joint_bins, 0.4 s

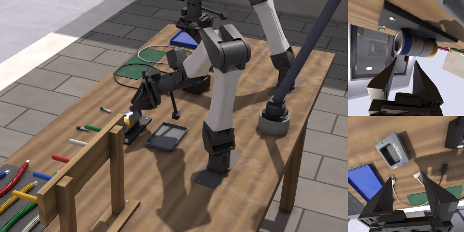R joints 1 27 72 83 92 1, 398 -297 115, -4 -3 -100, 0 100 -3, 75. L joints 36 -7 146 -11 150 35, 393 227 77, 82 47 -32, -50 87 -1, 45. Camera -459 1596 984, 40 -77 -51, -88 -47 3

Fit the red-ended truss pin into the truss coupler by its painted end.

128 128 128 128 128 128 255 142 101 100 200 137 148 151
